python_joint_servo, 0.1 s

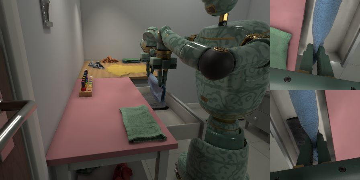R joints 95 32 -71 116 138 -133 41, 453 -111 917, -1 1 -100, 100 0 -1, 10. L joints 97 26 -74 112 137 -132 44, 453 77 916, -1 0 -100, -100 -1 1, 10. Torso joints 206. Base. Camera 733 771 1132, -21 -93 -32, -98 21 2
right.servo_j([1.661, 0.563, -1.244, 2.020, 2.413, -2.323, 0.719])
right.gripper.move(0.010)
left.servo_j([1.701, 0.447, -1.296, 1.953, 2.397, -2.300, 0.772])
left.gripper.move(0.010)
torso.move(0.206)
base.move(0.000, 0.000, 0.000)

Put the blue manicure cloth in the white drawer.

right.servo_j([1.658, 0.568, -1.241, 2.022, 2.413, -2.323, 0.715])
right.gripper.move(0.009)
left.servo_j([1.704, 0.441, -1.299, 1.949, 2.398, -2.300, 0.775])
left.gripper.move(0.009)
base.move(0.000, 0.039, 0.000)
